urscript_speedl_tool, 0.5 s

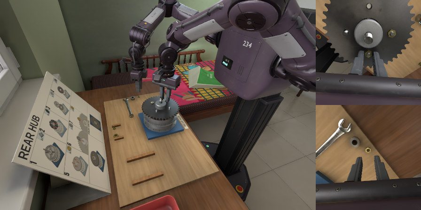R -93 478 765, 0 100 0, 24 0 97, 24. L 43 423 596, 0 100 1, -87 0 50, 18. Base. Camera 552, 1 61 79, 100 -2 0

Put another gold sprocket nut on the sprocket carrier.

speedl(in_tool([0.000, 0.000, 0.000, 0.00, 0.00, 0.00]), a=5) # right
rq_move(199) # right
speedl(in_tool([0.004, 0.007, -0.001, -0.01, 0.00, -1.97]), a=5) # left
rq_move(241) # left
set_base([0.000, 0.000, 0.000])
